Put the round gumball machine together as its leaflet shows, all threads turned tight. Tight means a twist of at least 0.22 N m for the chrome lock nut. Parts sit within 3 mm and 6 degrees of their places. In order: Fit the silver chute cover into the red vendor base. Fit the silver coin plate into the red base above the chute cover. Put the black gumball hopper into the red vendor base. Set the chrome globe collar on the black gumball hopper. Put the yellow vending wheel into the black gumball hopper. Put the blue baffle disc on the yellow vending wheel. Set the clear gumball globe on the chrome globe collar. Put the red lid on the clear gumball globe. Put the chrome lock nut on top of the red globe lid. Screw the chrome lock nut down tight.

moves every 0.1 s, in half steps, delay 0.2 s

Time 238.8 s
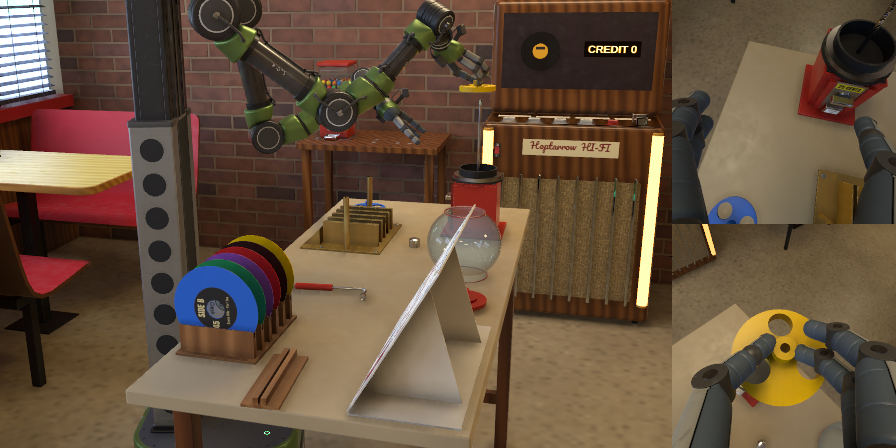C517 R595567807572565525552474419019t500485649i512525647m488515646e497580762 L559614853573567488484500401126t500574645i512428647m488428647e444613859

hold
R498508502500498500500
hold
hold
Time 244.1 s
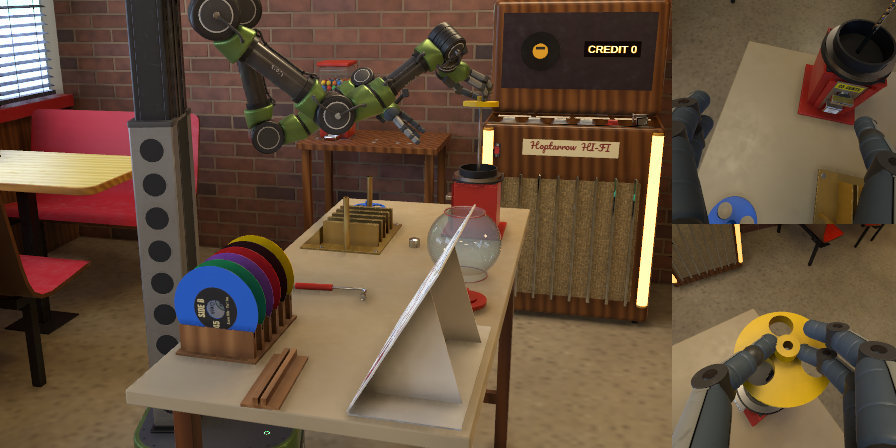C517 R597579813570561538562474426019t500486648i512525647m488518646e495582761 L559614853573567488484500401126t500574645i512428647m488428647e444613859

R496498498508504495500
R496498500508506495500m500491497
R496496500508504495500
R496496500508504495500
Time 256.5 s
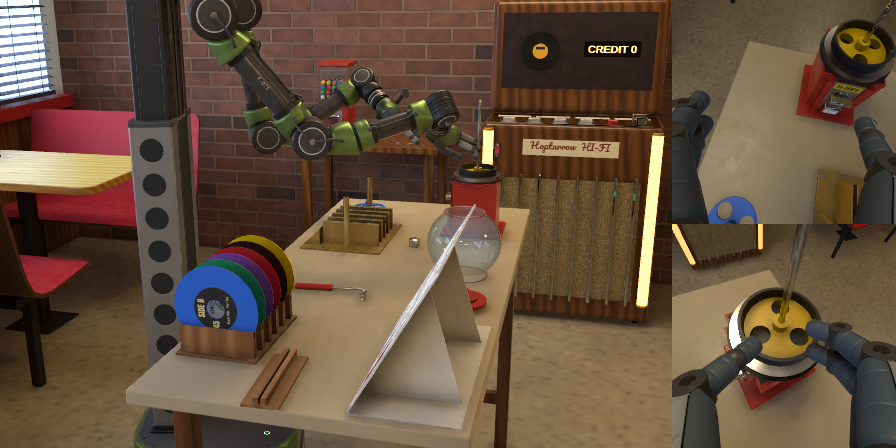C517 R588619804563561548572479433038t500472645i512527647m488527647e481596753 L559614853573567488484500401126t500574645i512428647m488428647e444613859

R428502527502512496500t500503499i500497499m500497499 L499484566500492500500
R413504539500514496500t500508498i500493499m500493499 L500480582500490500500
R407508549500514496500t500497501i500502501m500502501 L501478590500490500500
R408512559500512498500i500502501 L501478594500490500500
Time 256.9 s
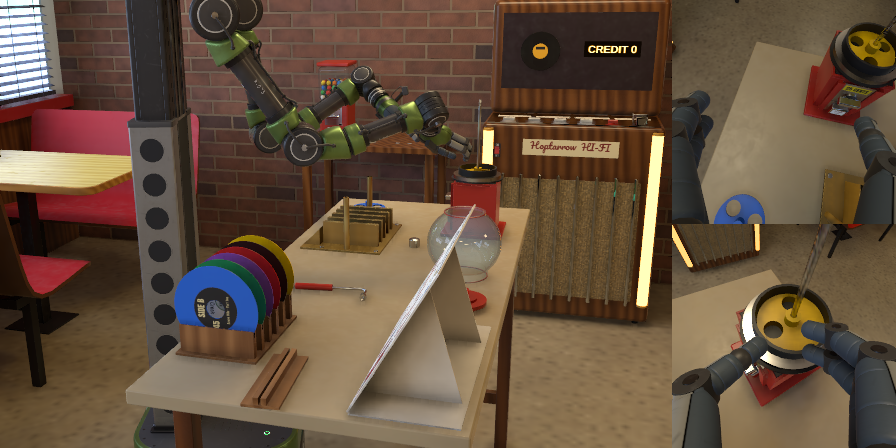C517 R580620807566560545568478430029t500477644i512523646m488523646e472602754 L559613861574567490487500401126t500574645i512428647m488428647e445612861

R413516567500508498500 L501478594500490500500
R415520575 L503478596502488500500
R420526580498502498500 L503478596502488500500
R422530586 L501478594502488500500
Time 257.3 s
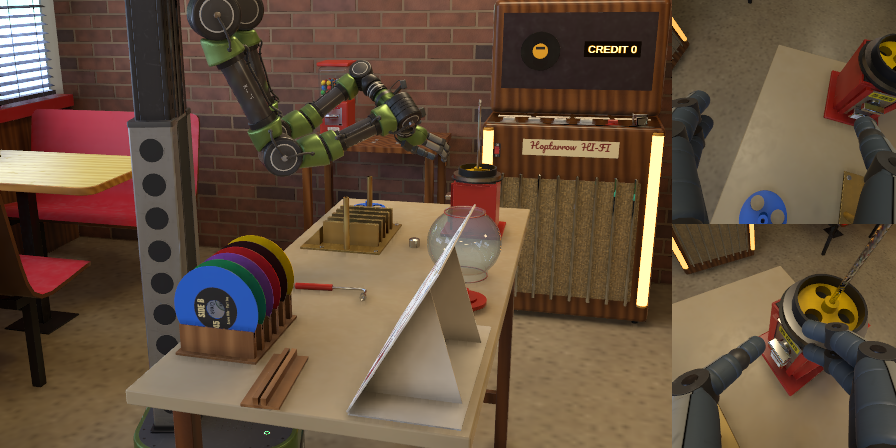C517 R568622815569560541564477426033t500474645i512524646m488525646e462606755 L559610874574567494492499400126t500574645i512428647m488428647e448612864

R424534590498500500500 L501478594500490500500
R425536592498500500500 L499478594500490500500
R427540594498500500500 L501476596500490500500
R427544594498500500500 L501478594500488500500
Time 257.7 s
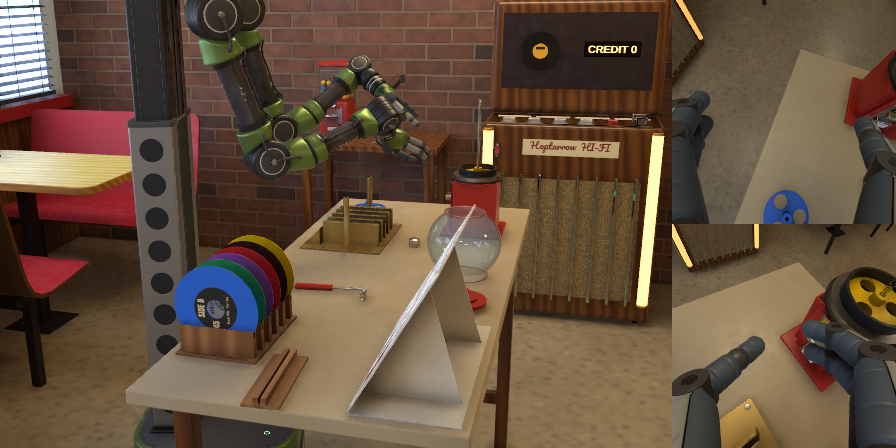C517 R556626829569560540563476426034t500474645i512524647m488525646e453609757 L559607889574567498498500400126t500574645i512428647m488428647e452610869

R427548592498502500500 L501478594500488500500
R424552590498504500500 L501478594502488500500
R422554590498506500500 L501478594502490500500
R422556586498508500500 L501476592502490500500
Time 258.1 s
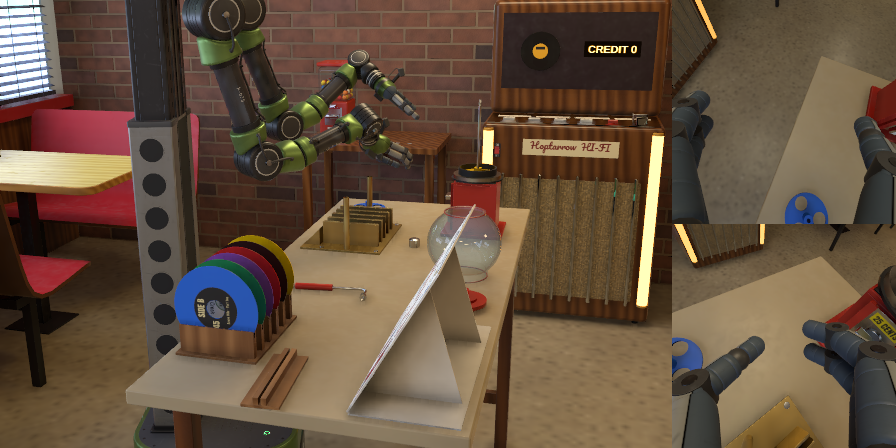C517 R545634843570561538562475426034t500474645i512524647m488525646e447611760 L560604904574567502504499400126t500574645i512428647m488428647e456608875

R418560584498508498500 L500478584500490500500
R416564583498510498500 L499482570500490500500
R414566581500512498500 L499486546
R412566579500516498500
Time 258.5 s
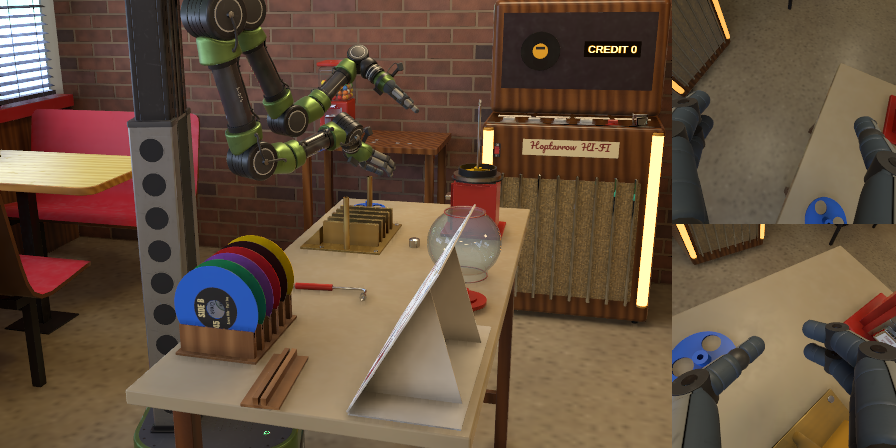C517 R533643857571561534559474424034t500474645i512524647m488525646e443611762 L560601919574567506509500400126t500574645i512428647m488428647e459605882

R409566577500516498500 L499494508
R409564575500516498500
R421556564502514498500
R436544553502512498500
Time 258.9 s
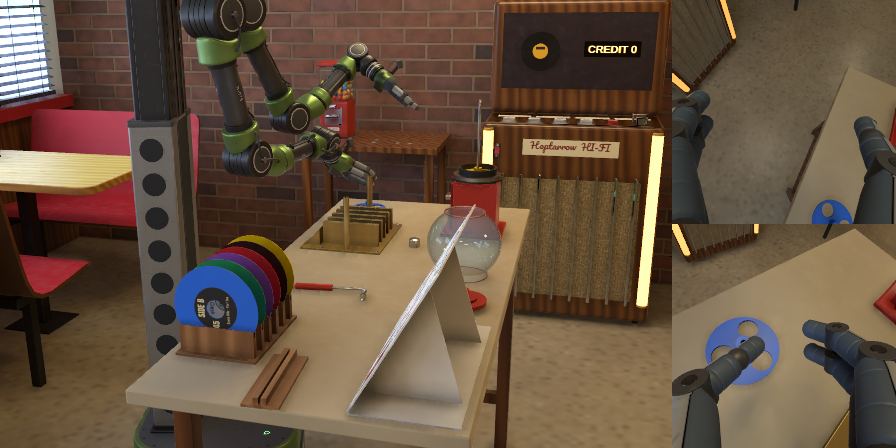C517 R518655870575560527551472419034t500474645i512524647m488525646e439611767 L560600924574567508511500401126t500574645i512428647m488428647e461603885

R456528533
hold
hold
hold
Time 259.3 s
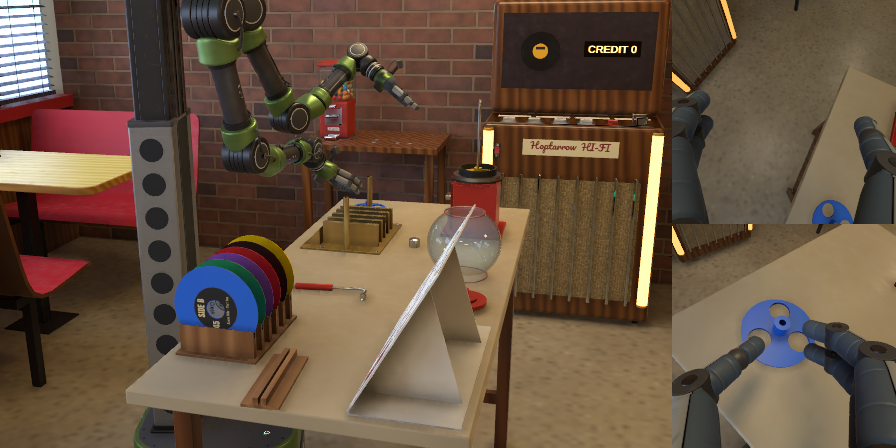C517 R510660877577560523547472416034t500474645i512524647m488525646e438610771 L560600924574567508511500401126t500574645i512428647m488428647e461603885

R498500498
hold
hold
R498498498
hold
R498498496 L498498494
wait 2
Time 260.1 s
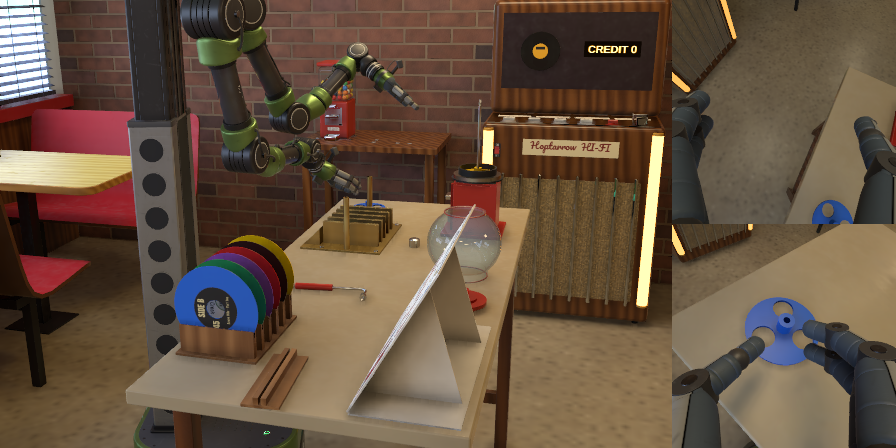C517 R509661877577560523547473416034t500474645i512524647m488525646e438610772 L560600924574567508511500401126t500574645i512428647m488428647e461603885

hold
hold
R510508501
R524518504
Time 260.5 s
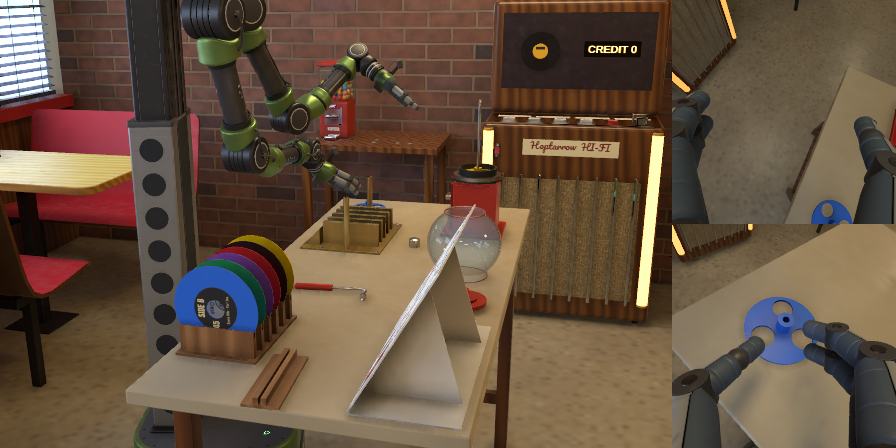C517 R509661877577560523547473416034t500474645i512524647m488525646e438610771 L560600923574567508511500401126t500574645i512428647m488428647e461603885

R537530507
R545536509500500502500
R547538511
R545536511
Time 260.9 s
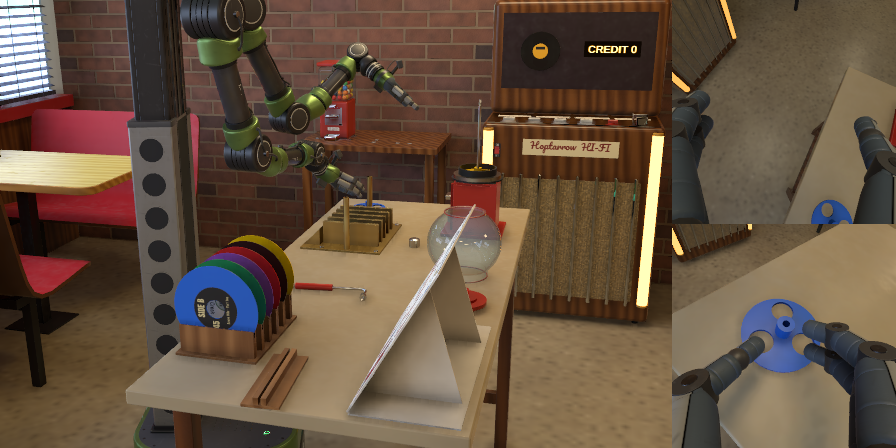C517 R513664878577560523547472416034t500474645i512524647m488525646e440609773 L560600923574567508511500401126t500574645i512428647m488428647e461603885

R541530509500500500500
R535526507 L496496498
R522518504
hold
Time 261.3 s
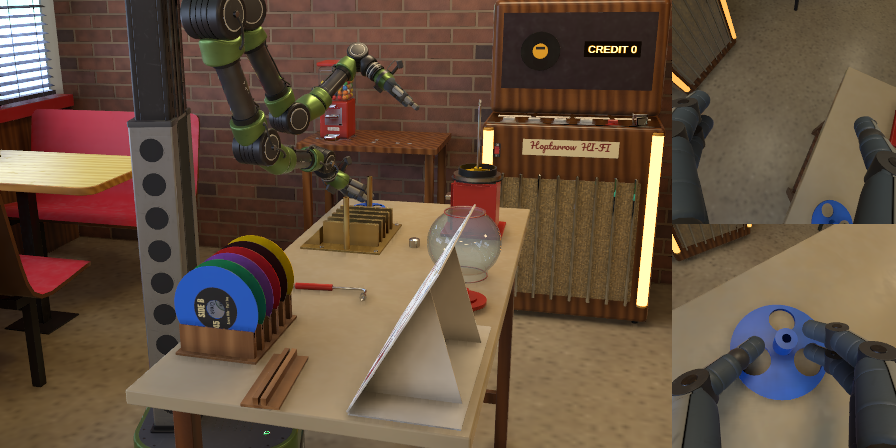C517 R520670880576560523547473416034t500474645i512524647m488525646e445606779 L560600923574567508511500401126t500574645i512428647m488428647e461603885

hold
hold
hold
Rm500492500
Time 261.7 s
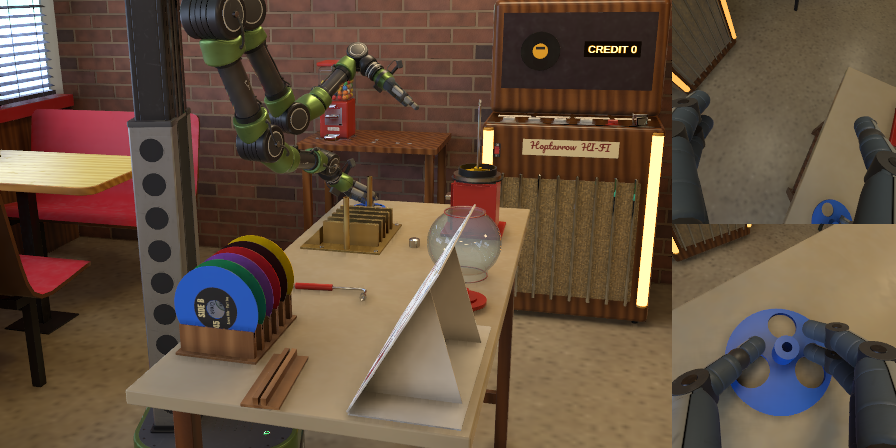C517 R522671880577560523547473416033t500475645i512524647m488525646e447604782 L560600923574567508511500401126t500574645i512428647m488428647e460603885

Rt500505501m500490499
Rt500509501m500490498
Rm500489498
Rm500489497
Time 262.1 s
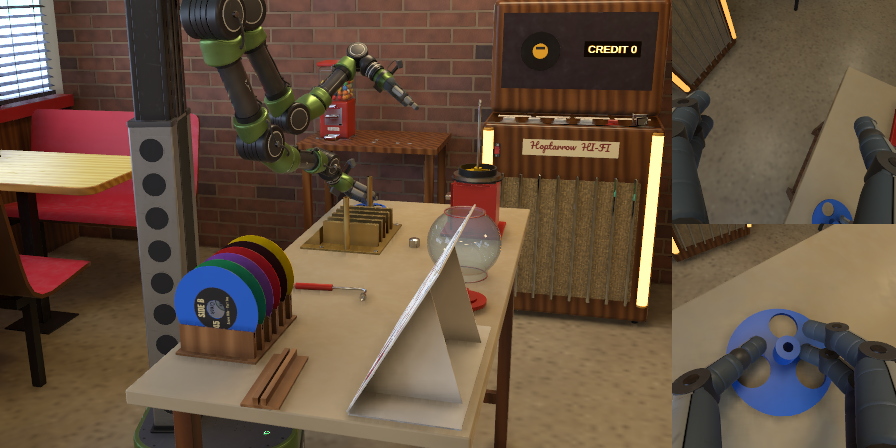C517 R523671880576560523547473416028t500477645i512524647m488519646e447604782 L560600923574567508511500401126t500574645i512428647m488428647e461603885

R498498498t500504500m500489496
Rm500488495
Rt500505500m500489496
hold
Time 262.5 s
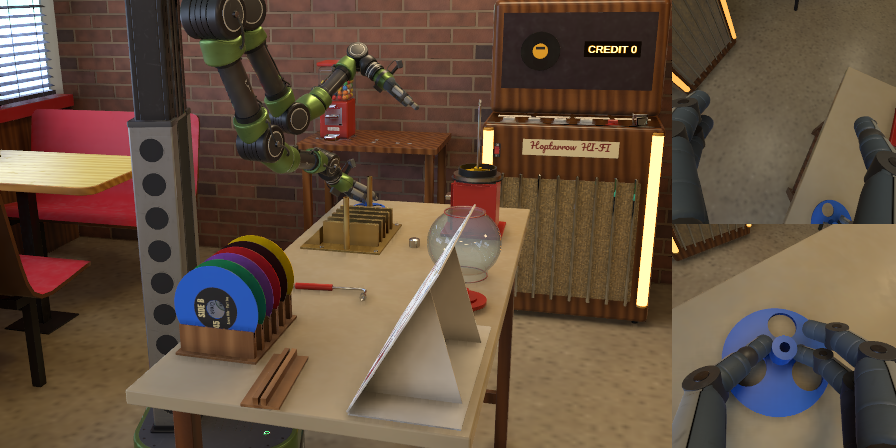C517 R523671880576560523547473416021t500482647i512524647m488514645e447604782 L560600923574567508511500401126t500574645i512428647m488428647e461603885

Rt500505499
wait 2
R498480498
R500460498
R506434494
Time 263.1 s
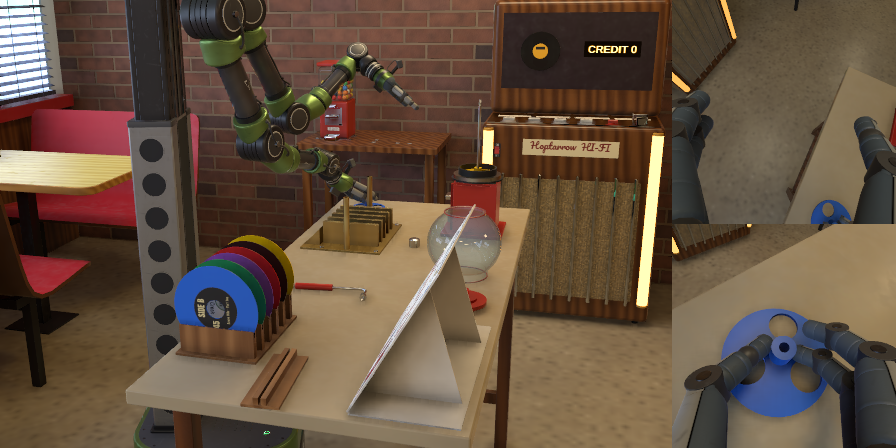C517 R522671880576560523547473416020t500482647i512524647m488513645e447604782 L560600923574567508511500401126t500574645i512428647m488428647e461603885

R513416487500498500500
R526400474500496500500
R539390463502492500500
R553384454502490500500
